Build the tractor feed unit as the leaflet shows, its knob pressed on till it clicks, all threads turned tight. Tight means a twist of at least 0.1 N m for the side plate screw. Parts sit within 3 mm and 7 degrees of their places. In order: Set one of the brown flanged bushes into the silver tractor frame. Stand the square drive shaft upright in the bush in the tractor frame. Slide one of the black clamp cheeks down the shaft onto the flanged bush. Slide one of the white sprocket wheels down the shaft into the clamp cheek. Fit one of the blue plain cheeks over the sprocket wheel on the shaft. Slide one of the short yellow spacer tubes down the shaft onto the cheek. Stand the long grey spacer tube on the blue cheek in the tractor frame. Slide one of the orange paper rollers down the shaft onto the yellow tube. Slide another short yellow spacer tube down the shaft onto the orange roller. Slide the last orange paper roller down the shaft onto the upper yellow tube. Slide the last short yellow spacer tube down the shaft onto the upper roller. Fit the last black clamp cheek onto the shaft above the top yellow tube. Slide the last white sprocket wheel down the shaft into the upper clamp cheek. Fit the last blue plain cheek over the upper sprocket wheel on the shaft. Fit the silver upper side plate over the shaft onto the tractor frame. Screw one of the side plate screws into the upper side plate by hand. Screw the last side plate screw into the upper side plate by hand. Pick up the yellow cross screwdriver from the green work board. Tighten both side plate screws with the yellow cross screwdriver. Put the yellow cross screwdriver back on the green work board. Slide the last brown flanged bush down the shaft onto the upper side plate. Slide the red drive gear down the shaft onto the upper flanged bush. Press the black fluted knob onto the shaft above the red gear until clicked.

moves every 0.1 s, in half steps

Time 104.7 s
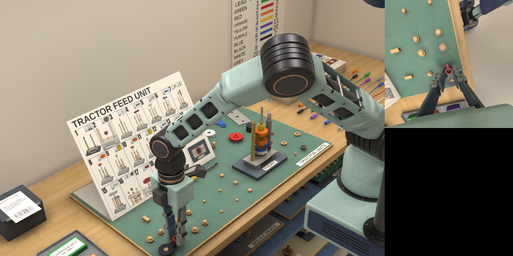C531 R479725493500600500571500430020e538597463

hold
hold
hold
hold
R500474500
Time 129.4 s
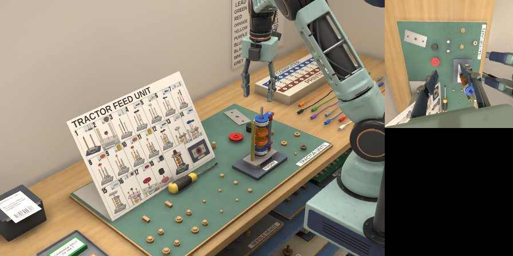C531 R544686611501600500590499455068e552585529

R471542599502448501500e480564588
R472546597500446503500e487572589
R473552596500446503500
R475558594503444503500
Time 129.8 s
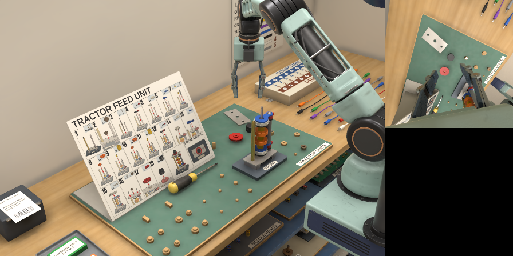C531 R538696632500600499600499494068e549601549

R476562590503448503500
R478570584503450503500
R480578575502456501500
R482584564502460501500
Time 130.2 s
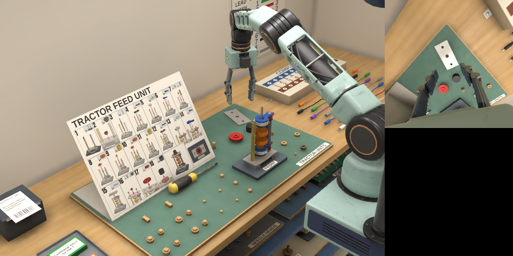C531 R533710650501600499595500531068e553622567

R488574542503470503500
R494554519503482503500
R495526506
R497512503
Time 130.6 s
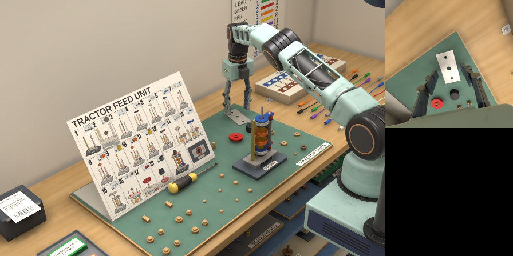C531 R532723655500600499589500546068e555635573

hold
hold
R501512496500498500500
R502526491
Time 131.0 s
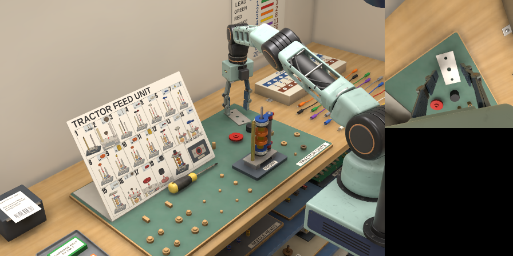C531 R532724655500600500589500546068e555635573

R501526493
R500518497
R500510500
hold
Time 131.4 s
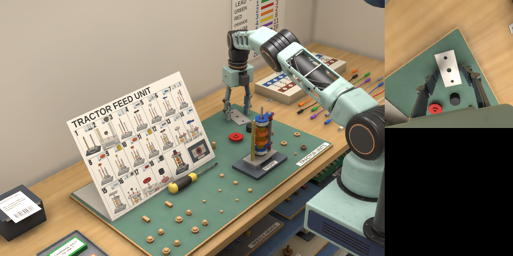C531 R532728655500600500589500546068e554636573

hold
R500500500501500498460
R500500500501500498460
R500500500500500500460
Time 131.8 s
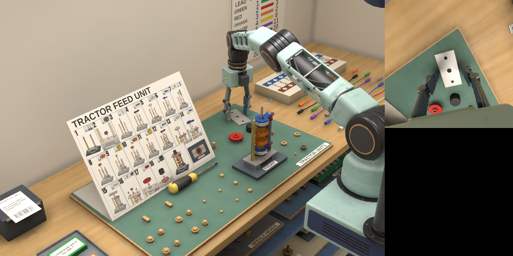C531 R532728655500600500589500546060e554636572

R502500501500500500460
R500500500500500500490
R500500500500500500490
R500500500500500500490
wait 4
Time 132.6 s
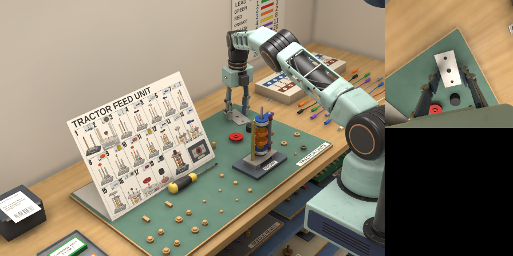C531 R532728655500600500589500546053e554636572

R500476497500504500500
R502448491500510500500
R506426468500526500500
R510424442500542500500e473404443
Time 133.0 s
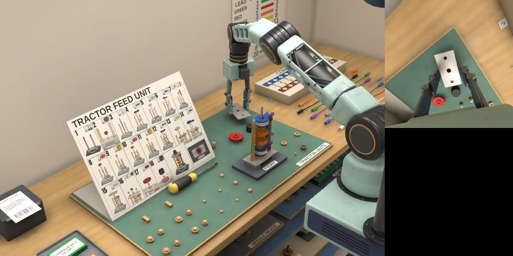C531 R533719652500600501593500537053e553626569

R510422424498556499500e470400427
R512424415498566499500e475404421
R514428412497570500500e482412416
R514432412498572499500
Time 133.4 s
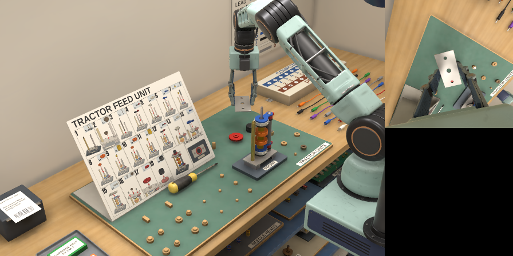C531 R535703634499600501600501491053e547604551

R514434410497572497500
R514436407497570497500
R514438407498562499500
R515438402498556499500
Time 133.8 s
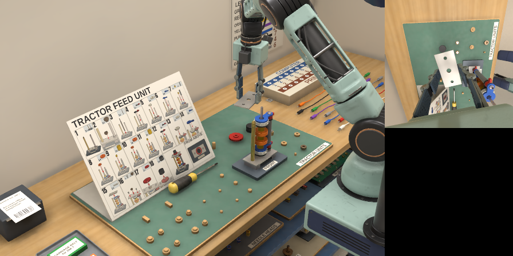C531 R538689614499600502582502443053e548588531

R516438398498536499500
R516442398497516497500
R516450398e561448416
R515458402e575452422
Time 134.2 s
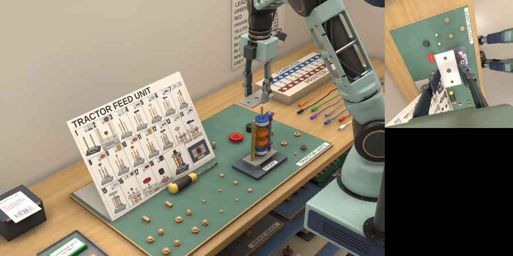C531 R542677592499600502571502429053e559575510

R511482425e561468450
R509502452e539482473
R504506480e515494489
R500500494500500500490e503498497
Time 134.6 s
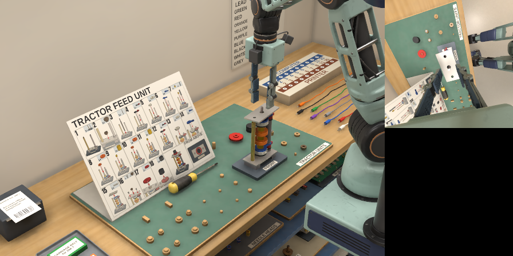C531 R544675580500600501571501429043e569570503

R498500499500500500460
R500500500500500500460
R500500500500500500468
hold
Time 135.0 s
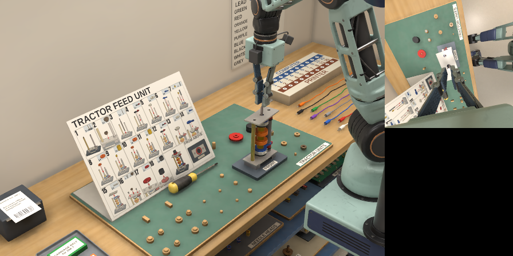C531 R544675580500600501571501429005e570570503

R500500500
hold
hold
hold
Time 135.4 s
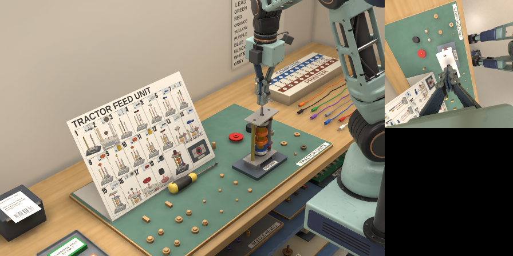C531 R544675580499600501571501429000e570570503

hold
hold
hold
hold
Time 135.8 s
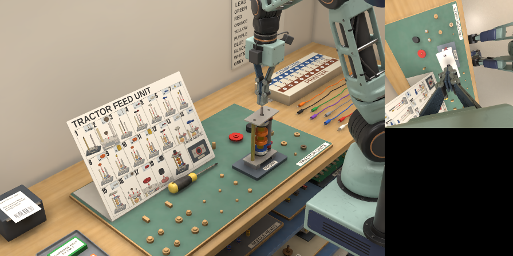C531 R544675580500600501571501429000e570570503

hold
R500500500500500500540
R500500500500500500540
R500500500500500500540
R500500500500500500540
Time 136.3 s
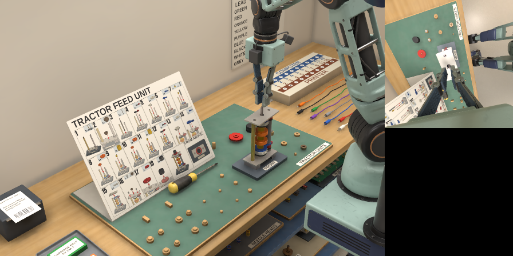C531 R544675580500600501571501429019e570570503

R500500500500500500540
R500500500500500500535
hold
hold
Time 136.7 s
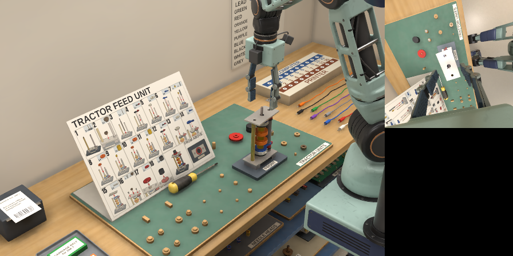C531 R544675580500600501571501429068e570570503

hold
hold
R500516500500492500500
R499532502500484500500
R500538503
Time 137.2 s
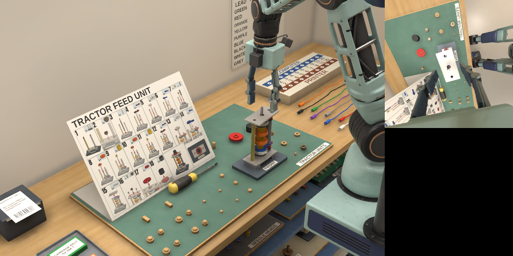C531 R544678580499600501575501434068e568571504

R502538501498496499500
R500530500
R500520500
R500508500
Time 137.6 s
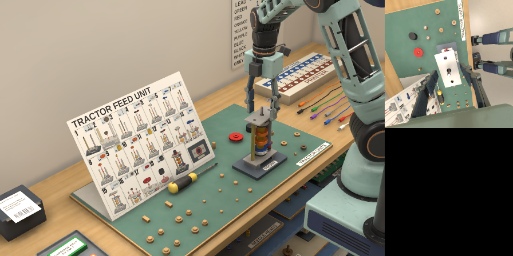C531 R544685580500600500576500435068e564572506

hold
hold
R500500500500500500460
R500500500500500500460
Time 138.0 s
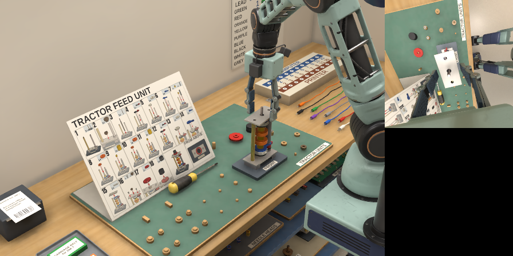C531 R544685580500600500576500435063e563572506

R500500500500500500460
R500500500500500500460
R500500500500500500490
R500500500500500500490
R500500500500500500490
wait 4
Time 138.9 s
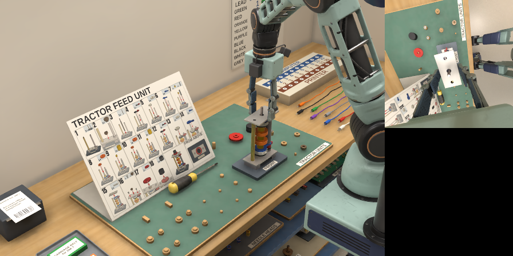C531 R544685580500600501576500435053e563572506

R501498498500508500500
R500496497500516500500
R500498497500512500500
R500504500
